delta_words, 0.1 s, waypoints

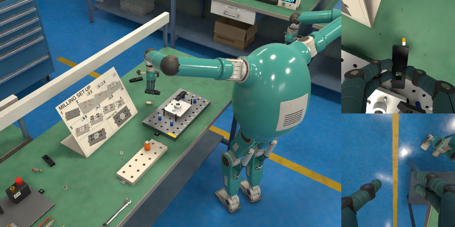R 760 1152 1918, -1 100 0, -51 0 -86, 56, tips 0 -37 145, 12 35 147, -12 35 146. L -94 1195 1557, 0 100 -1, 18 1 98, 20, tips 0 20 145, 12 -16 146, -12 -17 146. Base. Camera 1311, 1 66 75, 100 -1 0

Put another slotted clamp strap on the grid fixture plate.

R left 1 near 1t500500500i500501500m500501500 L right 50 near 90 tipnear 1 ccw 46 tipright 1 close 15t500485494i500511496m500512495 B500500500
